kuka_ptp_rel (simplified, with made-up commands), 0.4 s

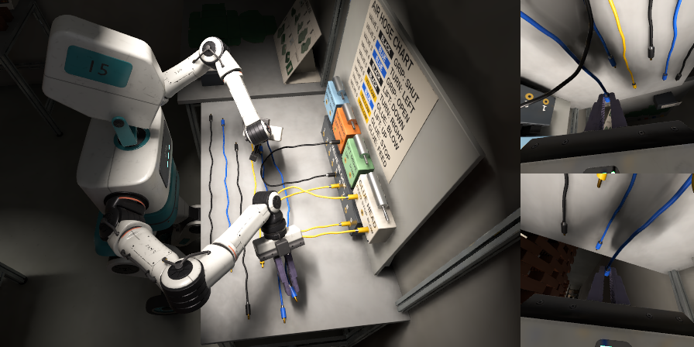R joints 126 44 -128 109 -105 101 -51, 487 -401 112, 21 -67 -71, 96 29 1, 13. L joints 121 10 -120 95 -85 104 -35, 488 195 113, 21 67 -71, -96 29 -1, 13. Torso joints 248. Base. Camera 374 -655 1037, 6 58 -82, 100 -10 0

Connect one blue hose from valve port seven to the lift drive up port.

R: PTP_REL {A1 8.38, A2 5.09, A3 3.84, A4 8.75, A5 -0.52, A6 -1.01, A7 -9.41}
R: GRIP(0.2)
L: PTP_REL {A1 9.42, A2 4.51, A3 3.32, A4 10.18, A5 -0.79, A6 -2.72, A7 -6.10}
L: GRIP(0.2)
